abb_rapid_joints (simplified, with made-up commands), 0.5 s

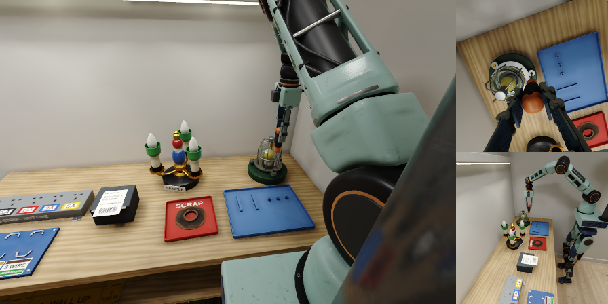R joints -13 50 -41 80 34 63 59, 600 -116 230, 0 0 -100, -100 3 0, 31. Torso joints 455. Base. Camera -87 187 580, 85 -13 -51, -14 -99 2
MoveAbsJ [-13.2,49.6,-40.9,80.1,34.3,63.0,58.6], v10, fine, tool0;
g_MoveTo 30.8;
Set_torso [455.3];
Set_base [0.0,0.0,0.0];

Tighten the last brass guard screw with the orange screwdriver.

MoveAbsJ [-20.0,55.7,-54.1,80.0,46.2,67.7,119.7], v150, fine, tool0;
g_MoveTo 0.3;
